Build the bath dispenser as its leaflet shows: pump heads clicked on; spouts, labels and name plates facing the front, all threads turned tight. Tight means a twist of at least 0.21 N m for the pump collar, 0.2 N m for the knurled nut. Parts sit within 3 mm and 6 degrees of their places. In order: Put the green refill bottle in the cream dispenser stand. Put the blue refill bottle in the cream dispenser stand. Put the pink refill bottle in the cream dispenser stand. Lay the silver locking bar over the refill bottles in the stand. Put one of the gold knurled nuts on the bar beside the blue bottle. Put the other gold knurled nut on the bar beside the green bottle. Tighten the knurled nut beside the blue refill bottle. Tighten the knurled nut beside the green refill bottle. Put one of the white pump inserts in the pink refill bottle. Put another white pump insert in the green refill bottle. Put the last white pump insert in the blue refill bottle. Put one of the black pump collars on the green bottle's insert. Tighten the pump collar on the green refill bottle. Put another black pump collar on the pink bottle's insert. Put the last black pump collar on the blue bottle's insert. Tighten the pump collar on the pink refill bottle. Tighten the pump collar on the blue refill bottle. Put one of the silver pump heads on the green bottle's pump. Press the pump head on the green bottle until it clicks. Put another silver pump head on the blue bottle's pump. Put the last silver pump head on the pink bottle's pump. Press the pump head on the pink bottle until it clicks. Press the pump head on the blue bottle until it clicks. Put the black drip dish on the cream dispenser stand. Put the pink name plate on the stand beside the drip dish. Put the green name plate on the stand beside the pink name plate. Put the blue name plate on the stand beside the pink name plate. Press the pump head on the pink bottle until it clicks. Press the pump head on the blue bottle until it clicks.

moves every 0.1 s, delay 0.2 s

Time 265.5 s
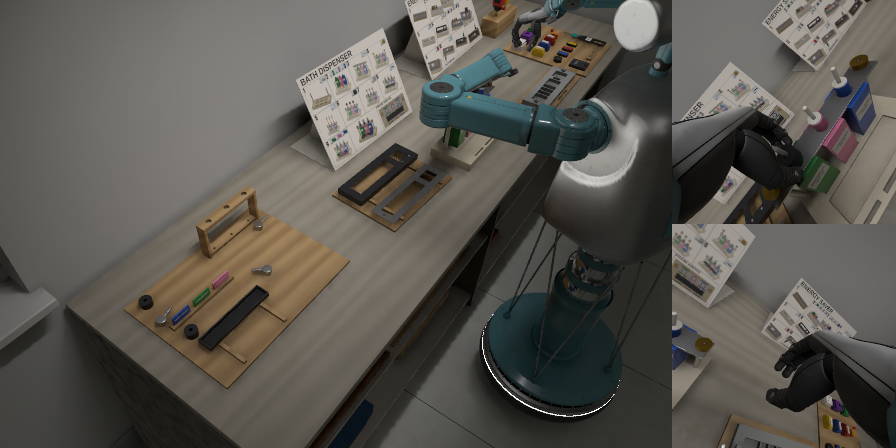C546 R653723673501600500436501576028t515525624i524568626m507568625e739670636 L596743616501600500566500425035t516478624i524429626m506429626e563690540

L501500500500478501500
hold
L500501499499499500500
hold
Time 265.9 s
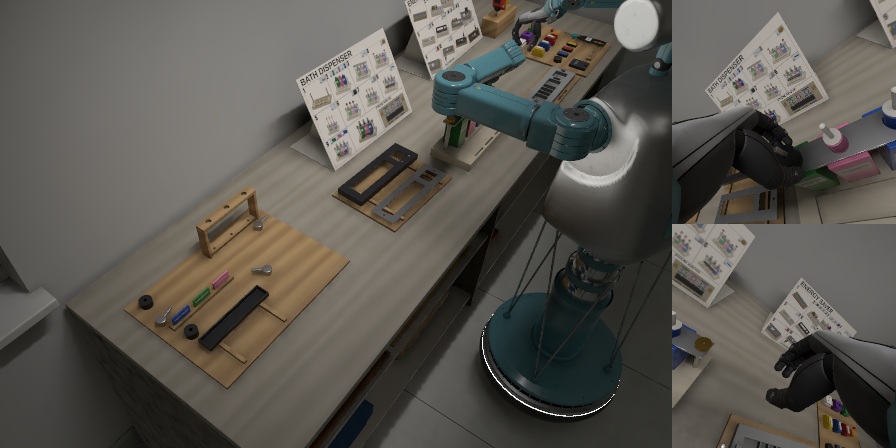C546 R653723674500600500436501576028t515525624i524568626m507568625e739670636 L596743617500600501594500466035t516478624i524429626m506429626e571691553

hold
hold
L499500500500501500500t500497500i500504500m500504500
L499500500500502500500t500495500i500506500m500506500
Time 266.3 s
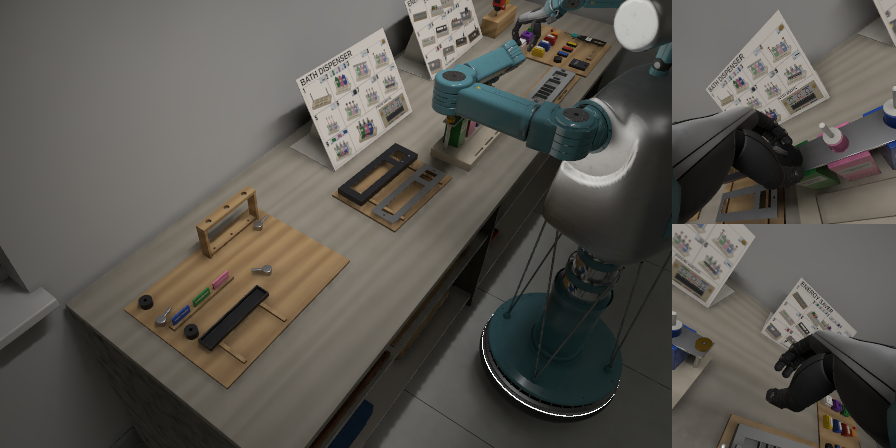C546 R653723674500600500436501576028t515525624i524568626m507568625e739670636 L596743616500600500594500466035t516478624i524429626m506429626e572691553

L500500500500503500500i500506500
L500500500500506500500t499495500i500505500m500502500
L500500500500523499500t500490498i499505499m500505498
L500500500500541499500t501480494i499510497m500510496e478493469
